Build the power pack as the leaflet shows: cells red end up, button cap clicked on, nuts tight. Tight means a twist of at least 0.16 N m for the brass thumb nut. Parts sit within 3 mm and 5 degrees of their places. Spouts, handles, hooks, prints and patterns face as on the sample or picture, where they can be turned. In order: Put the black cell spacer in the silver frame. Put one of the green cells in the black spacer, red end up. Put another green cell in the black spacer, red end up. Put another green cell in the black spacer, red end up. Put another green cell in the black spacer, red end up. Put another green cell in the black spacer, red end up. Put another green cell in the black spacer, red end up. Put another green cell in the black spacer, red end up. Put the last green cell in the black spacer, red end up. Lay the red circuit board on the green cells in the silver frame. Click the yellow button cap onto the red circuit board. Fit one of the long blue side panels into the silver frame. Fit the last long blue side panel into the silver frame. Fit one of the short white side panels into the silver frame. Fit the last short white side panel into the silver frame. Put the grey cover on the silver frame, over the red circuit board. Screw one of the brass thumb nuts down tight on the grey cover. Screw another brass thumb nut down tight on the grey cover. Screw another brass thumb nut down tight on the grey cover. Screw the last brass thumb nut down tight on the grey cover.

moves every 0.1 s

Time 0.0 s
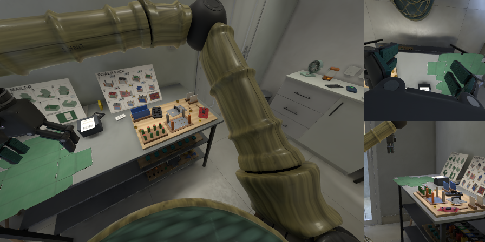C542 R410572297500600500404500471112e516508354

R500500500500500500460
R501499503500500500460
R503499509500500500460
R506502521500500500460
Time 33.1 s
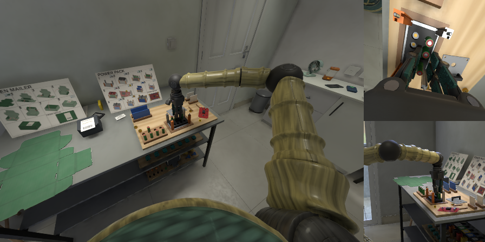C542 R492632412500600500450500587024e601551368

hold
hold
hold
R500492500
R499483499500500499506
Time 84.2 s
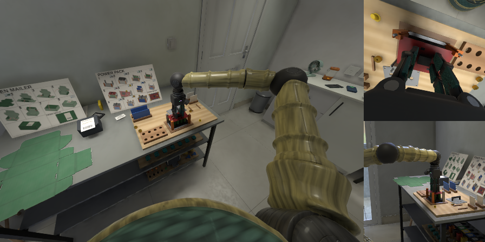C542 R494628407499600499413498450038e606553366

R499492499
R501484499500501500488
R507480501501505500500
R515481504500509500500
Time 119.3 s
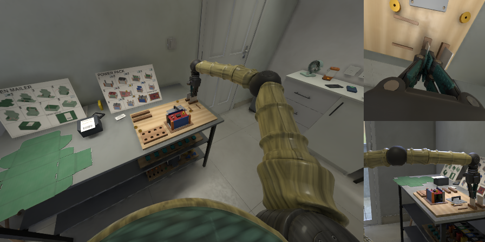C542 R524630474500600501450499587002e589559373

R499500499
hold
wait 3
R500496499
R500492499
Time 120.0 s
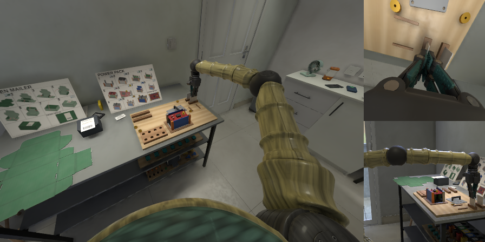C543 R524629474500600501450499587002e589559373

R500486500
R499482499500501500500
R495480493500504500500
R491481485500508500500
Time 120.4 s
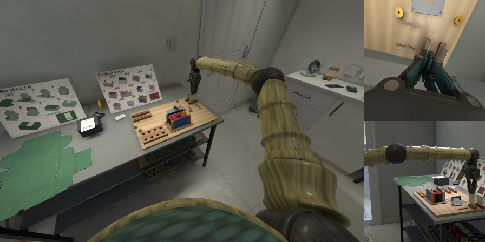C543 R523622472499600501454499589002e590555373

R486481477499513500500
R482481472499517500500e511490494
R480482469500519500500e511488494
R480485468500520500500e510488494
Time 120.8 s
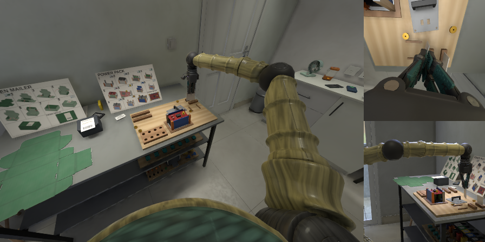C543 R515615460500600501478499598002e594550370

R480484467499520500500e507485494
R480486468499519500500e505487495
R479486468499519500500
R479488468499519500500
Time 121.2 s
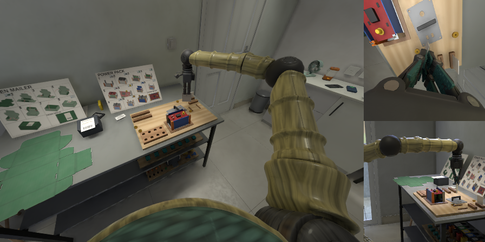C542 R507609446500600501507499600002e597544368

R480487468500519500500
R480488468500520501500
R479488468499520501500
R480490468499519500500
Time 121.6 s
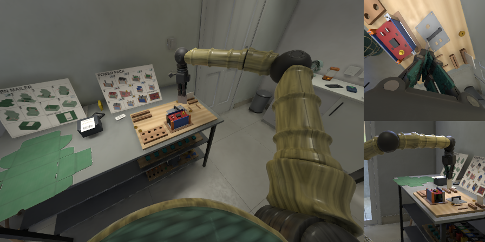C542 R499604432500600500535500593002e598539366

R480491468499519500500
R479492468500519500500
R480492468500519500500
R480493468499519500500
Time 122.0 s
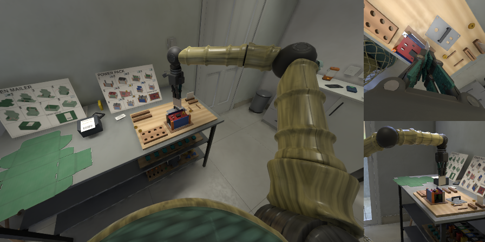C542 R491601418500600500561500580002e597533364

R480495468499520501500
R480496469500520501500
R481500469500519500500e493493500
R482503471499517500500
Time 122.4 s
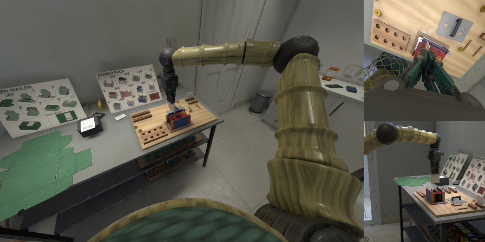C542 R483600405500600500581500559002e595528363

R485510477499513500500
R490514485500509500500
R495513492500505500500
R498508498
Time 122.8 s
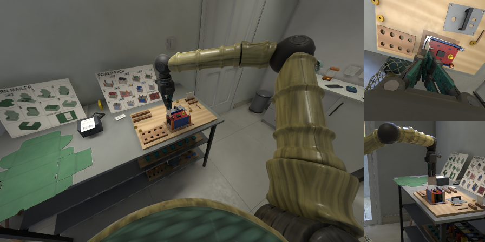C542 R479605399500600500587500549002e592528364

R500504500
hold
hold
hold
R499503500
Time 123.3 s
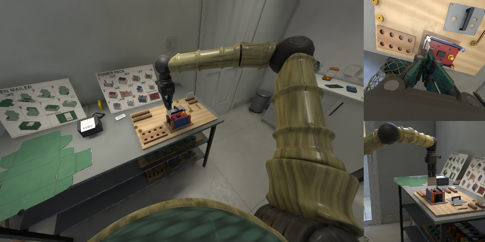C542 R479606399500600500587500549002e592528364

R500507500
R500509500
R500508499
R499506499
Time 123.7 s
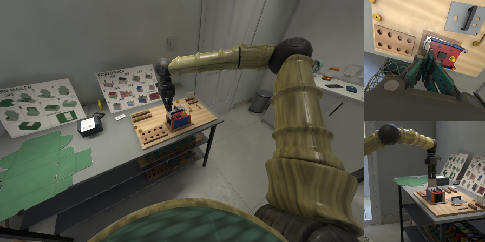C542 R479610399500600500587500549002e592530365

hold
R500502500
hold
R500501500
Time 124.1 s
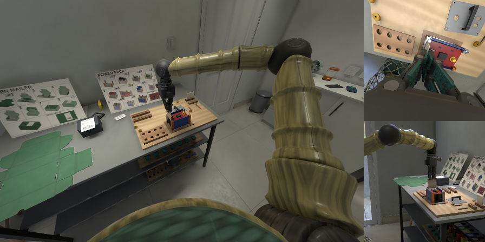C542 R479611399500600500587500549002e592530365

R499501500
hold
hold
hold
R500507499
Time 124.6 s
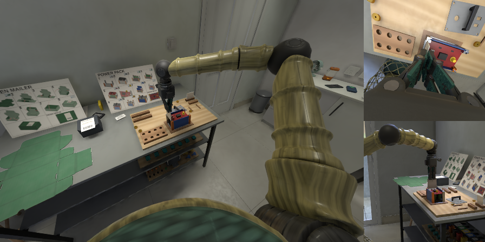C542 R479611399500600500587500549002e592530365

R500515500
R500522500
R500526500
R500528500
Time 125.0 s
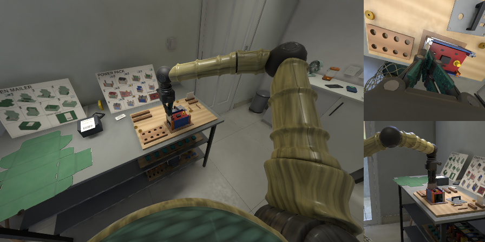C542 R479620399500600500587500549002e591534367

R499527500
R499520500
R500513499
R500506499
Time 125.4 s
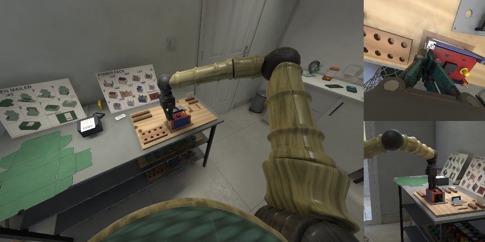C542 R479629399500600500587500549002e590537368

hold
hold
R500501500500501500510
R500501500500501500503
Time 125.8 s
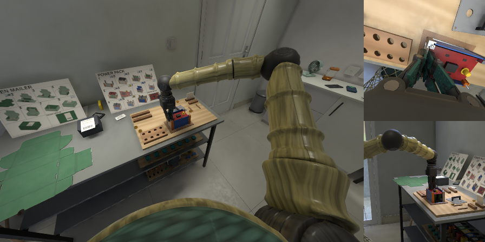C542 R479629399500600500587500549014e590537368

R500501500
hold
hold
hold
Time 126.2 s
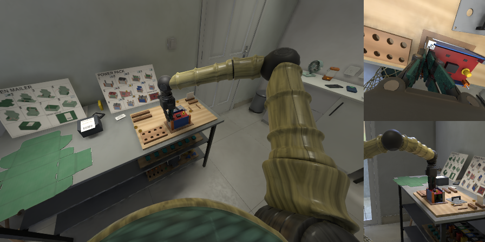C542 R479629399500600500587500549008e590537368

hold
hold
hold
hold
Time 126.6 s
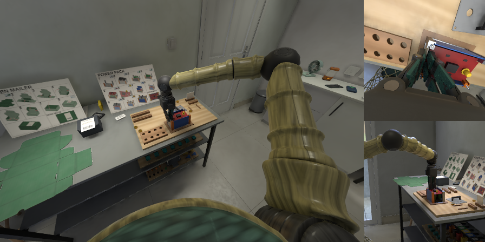C542 R479629399500600500587500549008e590537368

hold
R500490500
R500480501500499500514e504495497
R503475507500496500500
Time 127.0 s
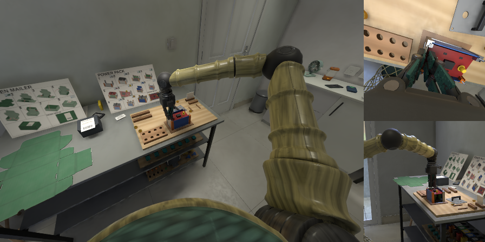C542 R479624400500600500587500550016e591536368

R507477515500492500500
R511482525500487500500
R514487531500483500500
R516491535500482500500
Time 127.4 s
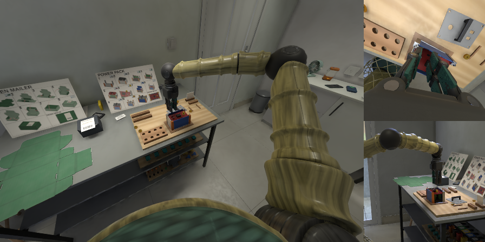C542 R484617411500600500575500567022e593536367

R516494536500482500500
R516496535500481500500
R516498535501481500500
R516499535501482500500
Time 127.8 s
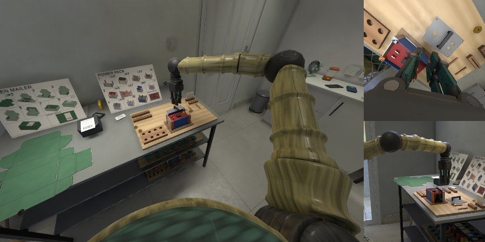C542 R491615427499600500553501585022e594539367

R516499535501482499500
R515500535501481499500
R515501535501481500500
R516502535500482500500
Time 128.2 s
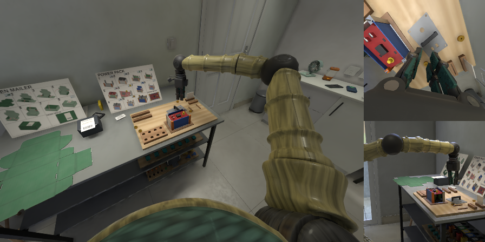C542 R498615442499600500528500596022e593543369

R516502535500482500500
R515503535501481500500
R515503534501481500500
R516504534501482499500
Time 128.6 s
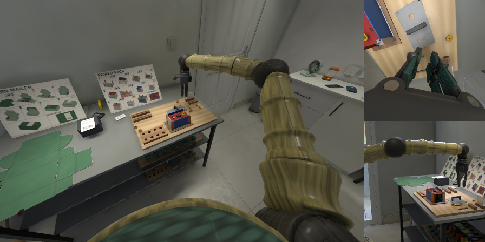C542 R505617458499600499501501600022e589547371

R516504535501482499500
R515505535501481500500
R515506535501481500500
R515507535501482500500
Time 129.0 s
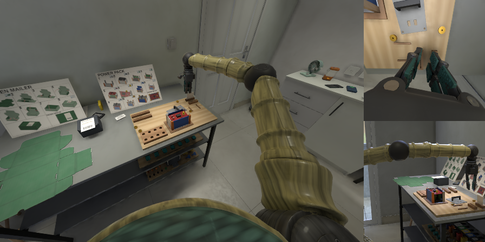C542 R511619473499600500473500596022e581552374

R515508534501482500500
R513509529501484499500
R510509523501487499500
R506508515501492500500
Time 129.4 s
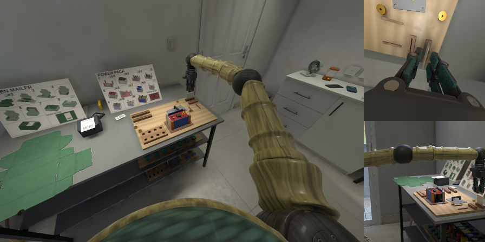C542 R517623485500600500453500588022e571559377

R503506508501496500500
R501503503501498499500
hold
hold
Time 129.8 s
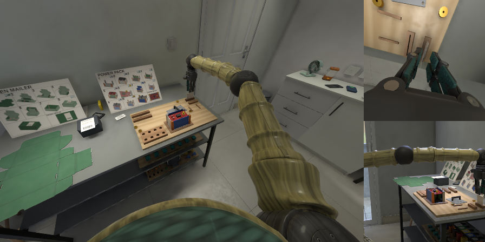C542 R517624486500600501451500587022e569560378

hold
R500505500
R499511500
R499514499
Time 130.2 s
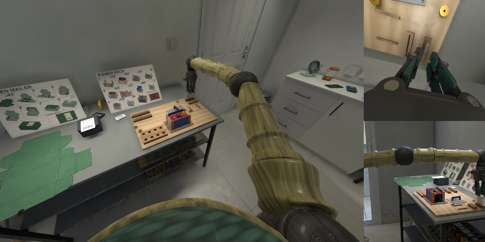C542 R517627486500600501451500587022e569561378

R499512499
R500506500
R499501500
hold
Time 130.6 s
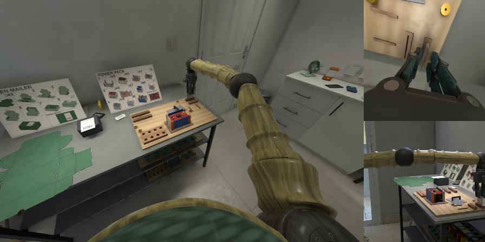C542 R517630486500600501451500587022e569563378

R499499499500500500478
hold
hold
hold
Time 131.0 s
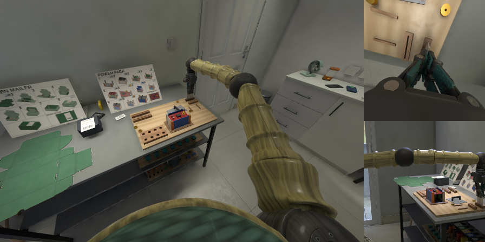C542 R517630486500600501451500587002e569563378

hold
hold
hold
hold
R500496500
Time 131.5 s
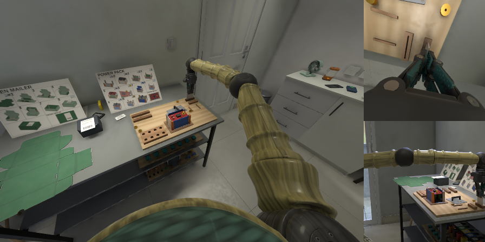C542 R517630486500600501451500587002e569563378

R500491500
R500486499
R499482498
R499482493500504500500
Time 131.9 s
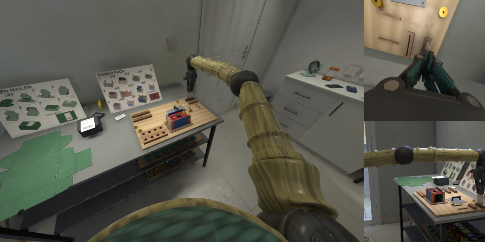C542 R517624486500600501451499587002e569560378

R498483487500508500500
R497484479500513500500
R496484473500517501500
R496486470499519501500
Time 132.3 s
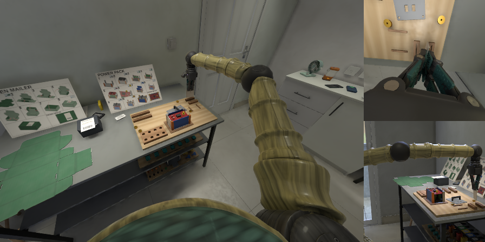C542 R516617476500600502471498596002e579554375

R496487470499519500500
R495489470499519500500
R495489470499520500500e522491491
R496489470499520500500
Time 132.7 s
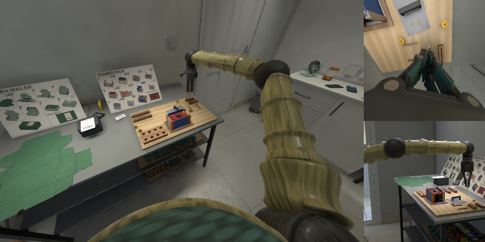C542 R514613464500600501500499600002e590548371

R496490470499519501500
R495490470500519501500
R495490469500520500500
R495491469499520500500
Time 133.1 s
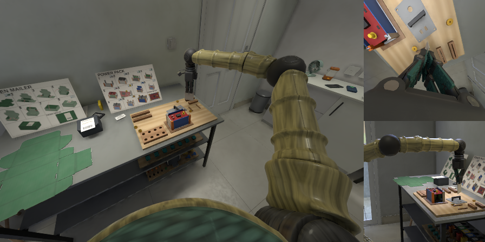C542 R513609450500600501528499596002e598543367

R495492469499519500500
R496492470499519500500
R496492470499519500500
R496493470499519500500
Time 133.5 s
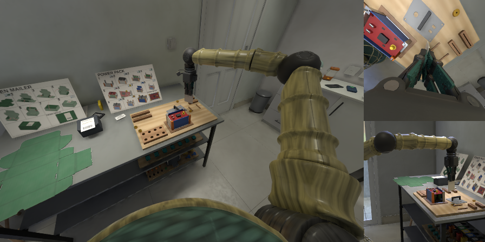C542 R511606437500600501554500584002e604539363

R496494470499520500500
R495494470500520500500
R495495470500519500500
R496496471499518500500
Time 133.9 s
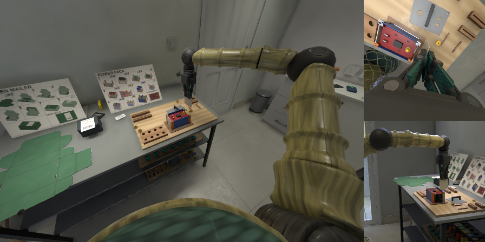C542 R510603424500600501576500565002e609535359

R496498473499517500500e509497494
R496502478499514500500
R497505485499510500500
R499506492500506500500
